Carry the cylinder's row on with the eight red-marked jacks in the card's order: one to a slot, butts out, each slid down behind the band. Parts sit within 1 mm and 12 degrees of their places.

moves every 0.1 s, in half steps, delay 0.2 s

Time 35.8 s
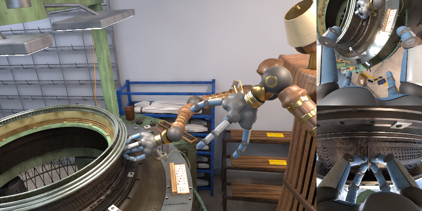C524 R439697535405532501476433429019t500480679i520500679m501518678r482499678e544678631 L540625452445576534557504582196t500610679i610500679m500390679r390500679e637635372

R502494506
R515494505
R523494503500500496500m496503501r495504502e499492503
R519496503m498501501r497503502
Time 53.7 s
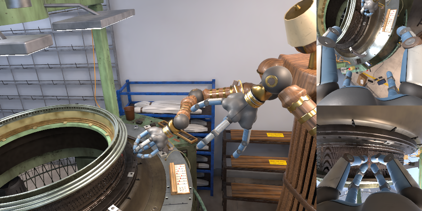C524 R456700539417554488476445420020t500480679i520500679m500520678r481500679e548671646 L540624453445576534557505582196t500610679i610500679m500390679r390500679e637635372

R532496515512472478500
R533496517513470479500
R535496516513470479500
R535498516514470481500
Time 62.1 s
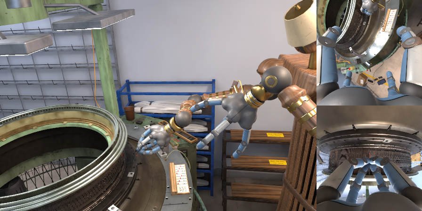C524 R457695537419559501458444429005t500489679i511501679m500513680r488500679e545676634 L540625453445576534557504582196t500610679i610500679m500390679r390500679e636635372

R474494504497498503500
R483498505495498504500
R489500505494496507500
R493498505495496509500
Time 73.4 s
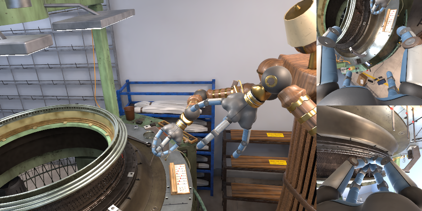C524 R479702538427563472489449414002t500490679i512501679m500511680r487500679e557679657 L540624453445576534557505582196t500610679i610500679m500390679r390500679e636635372

R492504501495534504500r505502497
R496504500494532502500
R497502499494526502500
R500502500496518502500
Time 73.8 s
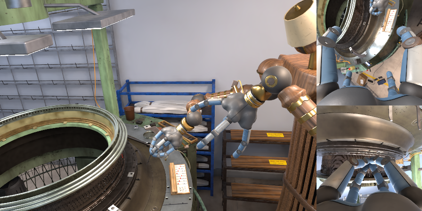C524 R476703539421560489470445422002t500490679i512501679m500511679r487500679e552683647 L540624453445576534557504582196t500610679i610500679m500390679r390500679e636635372

R503500503498510501500
R503498503
hold
Ri496501498
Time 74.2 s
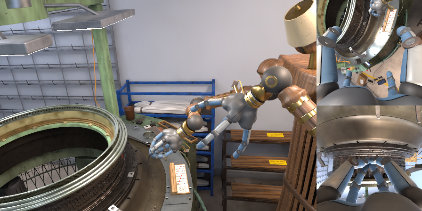C524 R475704539419559499459443429002t500490679i512501679m500511679r487500679e550685640 L540625452445576534557504582196t500610679i610500679m500390679r390500679e636635372

Rt500503498
hold
R501500502
hold
hold
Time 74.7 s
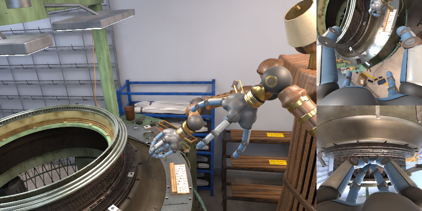C524 R475704539419559499459443429002t500490679i512501679m500512679r487500679e550685640 L540625453445576534557504582196t500610679i610500679m500390679r390500679e636635372

R502498504
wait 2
R482488503e491482495
R456476503
R434468503
R423466502
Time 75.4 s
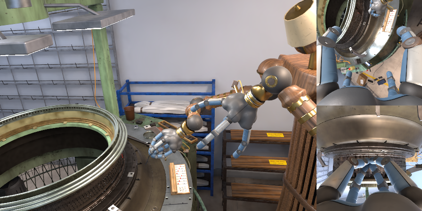C524 R473703539419559499459443429002t500490679i512501679m500512679r487500679e549684640 L540624453445576534557504582196t500610679i610500679m500390679r390500679e636636372

R423468502499498503500e483470481
R430476503e487474484
R445482503e489482485
R462490503
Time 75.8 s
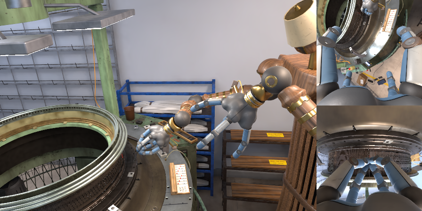C524 R457697538419559499459443429002t500490679i512501679m500512679r487500679e546678636 L540625453445576534557504582196t500610679i610500679m500390679r390500679e636635372

R474496504496498502500
R482498503493498505500i496500498
R489498505492498508500
R495498504493496509500
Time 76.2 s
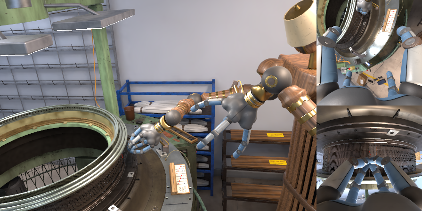C524 R446694538419558498460442429002t500490679i512501679m500512679r487500679e544675634 L540625453445576534557504582196t500610679i610500679m500390679r390500679e637635372

R497498503499498509500
R499500503504502509500
R498498501506504510500
R498500501507504512500
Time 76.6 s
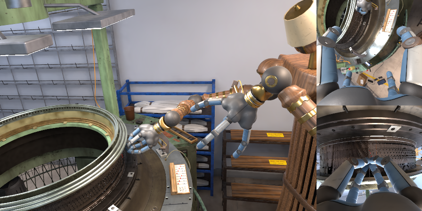C524 R444694539416554495465437431002t500490679i512501679m500512679r487500679e546678636 L540624453445576534557504582196t500610679i610500679m500390679r390500679e637635372

R496498502507504512500
R497498503505502511500
R495500504500500511500
R495502504493498509500
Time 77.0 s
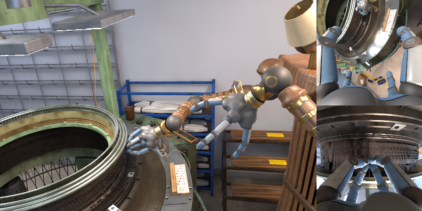C524 R443694538411546500468438428002t500490679i512501679m500511679r487500679e545678634 L540625452445576534557504582196t500610679i610500679m500390679r390500679e637635372

hold
hold
hold
hold
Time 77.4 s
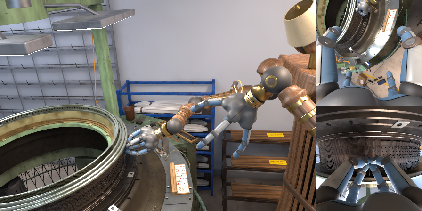C524 R441694538409541498472435430002t500490679i512501679m500511679r487500679e546681635 L540624453445576534557504582196t500610679i610500679m500390679r390500679e636635372

R496502502500500504500e498500496
R493506503499500507500e501506497
R491508504499500507500e502510495
R491512504499500507500e502512495
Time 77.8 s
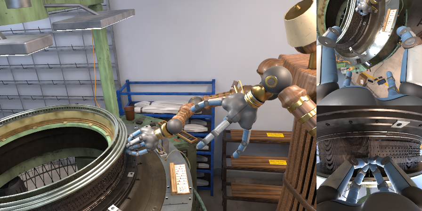C524 R441695538408540498473434430002t500490679i512501679m500511679r487500679e546681635 L540625453445576534557504582196t500610679i610500679m500390679r390500679e637635372

R493512503t500505497i494500496m499492496r508501496
R494510502t500503498i496500497m499494497r506501497
R499504503501500502500t500500499i500501499m499498499r501501499
Rt500498500i502501500m499502500r498501500
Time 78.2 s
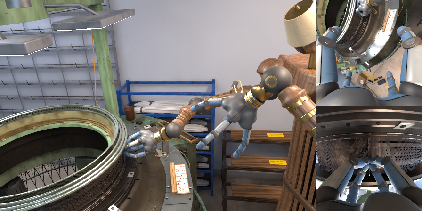C524 R438697538407536498476432430002t500490679i512501679m500511679r487500679e547683635 L540625453445576534557504582196t500610679i610500679m500390679r390500679e637635372

Rt500498500m499502500r498501500
Rt500498500i502500500m499503500r497501500
Rt500497500i503500500m500503500r497500500
Rt500494500i506500500m500507500r493500500
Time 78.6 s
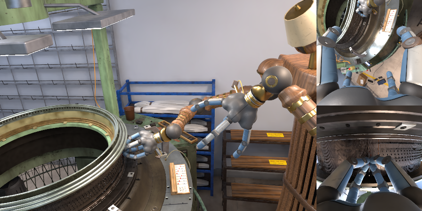C524 R438698538406535498476433430004t500488678i514501679m500512679r486500679e547684635 L540624453445576534557504582196t500610679i610500679m500390679r390500679e637635372

Rt500493500i505499500m500509500r492500500
Rm500509501r491500501
Rm500508501
Rm499506501
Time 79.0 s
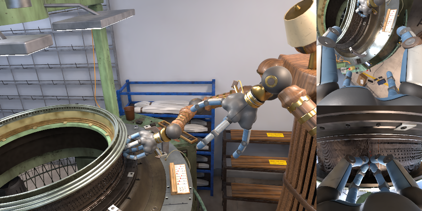C524 R438698538406535498476433430013t500483678i519501678m500516678r482500678e547684635 L540624453445576534557504582196t500610679i610500679m500390679r390500679e636635372

R502498504m499505501
R506496504r497500502
R517496504499500498500m498502502
R526498505498500496500r501500500
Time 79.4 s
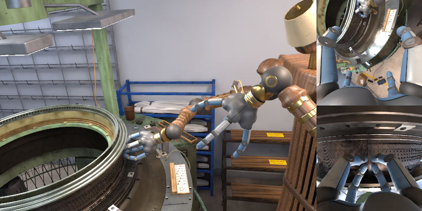C524 R438698538406535498477433430022t500480678i520500679m501522678r478500678e547684635 L540624452445576534557504582196t500610679i610500679m500390679r390500679e637635372

R520500502m499498500r504500499
Rm500496499
hold
Rr502500500
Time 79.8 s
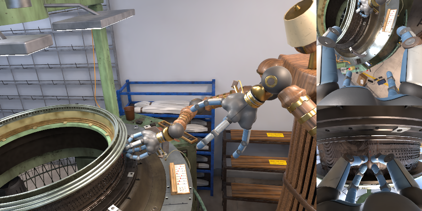C524 R442698538407536498476433430024t500480678i520500679m499524680r477500679e548685636 L540624453445576534557504582196t500610679i610500679m500390679r390500679e636635372

R506498504
R528498504
R549498504501498497500e505500513
R551496507505488491500
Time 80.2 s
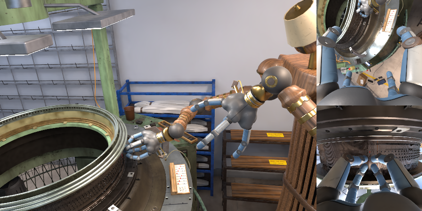C524 R442698538407536498476433430021t500480678i520500679m499521679r480500679e548685636 L540625452445576534557504582196t500610679i610500679m500390679r390500679e636635372

R541494511508478484500
R536494513511474480500
R533494512511472480500
R532496510513470479500
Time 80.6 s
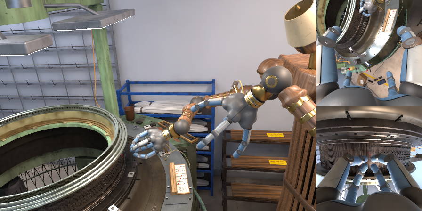C524 R452698539410542491478437426021t500480678i520500679m500520679r480500679e550683643 L540624453445576534557504582196t500610679i610500679m500390679r390500679e637635372

R532496510513470479500m500499500
R534496510513472479500e506448534
R534496510513470479500e504442531
R534498510514470481500
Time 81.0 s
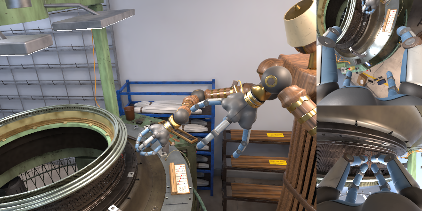C524 R459698540420556478486448416021t500480678i520500679m500520679r480500679e552674653 L540625453445576534557504582196t500610679i610500679m500390679r390500679e636636372

R534498510513470484500
R534500510513470484500
R536502509513468484500
R536502509514468486500
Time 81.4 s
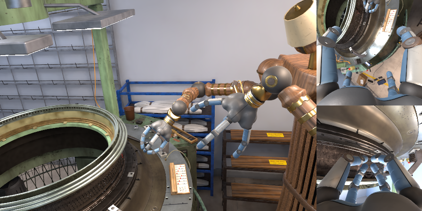C524 R467699542434569469499458409020t500480678i520500679m500520679r480500679e554664659 L540624453445576534557504582196t500610679i610500679m500390679r390500679e636636372

R534502510512468486500
R536504509512466486500
R538506508511466489500e502480504
R536506509509466490500e502484504
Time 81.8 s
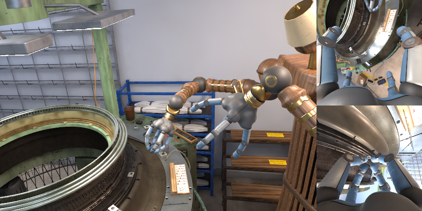C524 R475700543451578462518466407020t500480678i520500679m500520679r480500679e556657663 L540624453445576534557504582196t500610679i610500679m500390679r390500679e636636372

R536508509507466491500
R537510506506466489500
R537510506504464490500
R537512506504464490500
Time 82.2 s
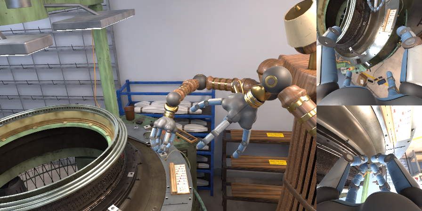C524 R484702544467584458539471413020t500480678i520500679m500520679r480500679e557654665 L540625453445576534557504582196t500610679i610500679m500390679r390500679e636636372

R537514506502466490500
R537514506502468488500e494510490
R533514506502470488500
R528512504501474491500
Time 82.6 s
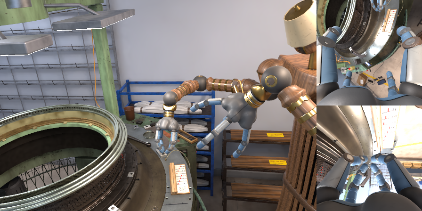C524 R492705545486588454559470425020t500480678i520500679m500520679r480500679e558657666 L540624453445576534557504582196t500610679i610500679m500390679r390500679e636636372

R522510502500480494500
hold
R505500502
R503498503
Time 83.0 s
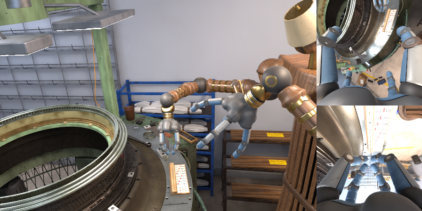C524 R498708546501588453571466438020t500480678i520500679m500520679r480500679e557660665 L540624453445576534557504582196t500610679i610500679m500390679r390500679e636636372

hold
R503500501
R502512490
R502528480
R503544475e486518476
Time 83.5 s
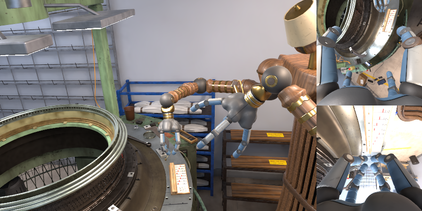C524 R499709546501588453571466438020t500480678i520500679m500520679r480500679e557660664 L540624453445576534557505582196t500610679i610500679m500390679r390500679e636635372

R503552477
R504550483500500500500
R504542494t500502500i498500500m500497500r503500500
R503528501t500504500i496500500m500495500r505500500
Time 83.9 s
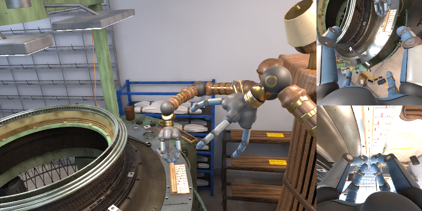C524 R499719540502588453571466438020t500480678i520500679m500520679r480500679e555664661 L540625453445576534557504582196t500610679i610500679m500390679r390500679e636635372

R503516501i496500500
R503506501t500504500i495500500m500495500r505500500
Rt500504500i495500500m500495500r505500500
Rt500504500i495500500m500495500r505500500
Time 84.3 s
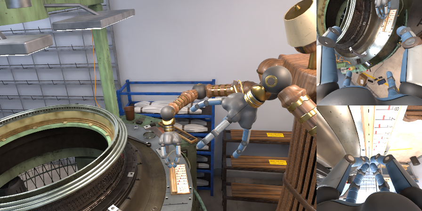C524 R499725539502588453571466438012t500484678i517500679m500516679r484500679e556668660 L540624453445576534557505582196t500610679i610500679m500390679r390500679e636635372

Rt500504501i495500500
Rt500504500i495500500m500500499r500500499
Rt500505500i494500500m500500499r500500499
Rt500505499i495500499m500497499r503500499
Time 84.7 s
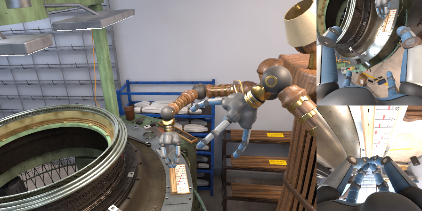C524 R499725539502588453571466438005t500488679i513500680m500513680r487500680e556669660 L540624453445576534557504582196t500610679i610500679m500390679r390500679e636635372

R503490501t500504498i494499496m500492497r508500497
R503480501t500503497e494486496
R503464501t500505497i493499496m500491496r509500496e491476495
R503452501e491474495
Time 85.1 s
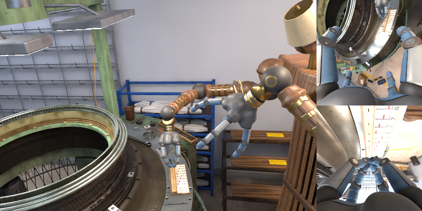C524 R499724539502588453571466438003t500490680i511501680m500513680r488500680e555668660 L540624453445576534557504582196t500610679i610500679m500390679r390500679e636635372

R502452504e491474493
R503458503
R503466503495510504500i493500496
R503474503490522506500
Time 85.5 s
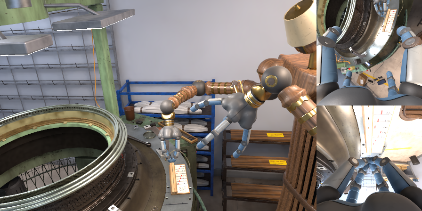C524 R499714540502588453571466438003t500489680i512500680m500512680r488500680e555662660 L540624453445576534557504582196t500610679i610500679m500390679r390500679e636635372

R502476504488530507500t500505497
R498476505486534508500
R493478505487534510500i493501496e521506526
R491480504487534510500e521506524
